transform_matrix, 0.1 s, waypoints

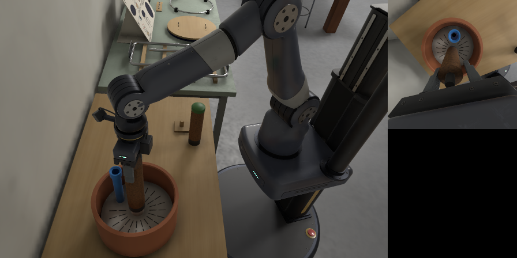R 560 92 253, 2 1 -100, -44 -90 -1, 56. Base. Camera 591 545 839, -26 -66 -70, -95 29 8
matrix: 0.897 -0.442 0.015 0.560 -0.442 -0.897 0.008 0.092 0.010 -0.014 -1.000 0.253; gripper: 0.056
base: 0.000 0.000 0.000

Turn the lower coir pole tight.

matrix: 0.965 -0.261 0.016 0.560 -0.262 -0.965 0.007 0.092 0.014 -0.011 -1.000 0.252; gripper: 0.012
base: 0.001 0.001 0.000
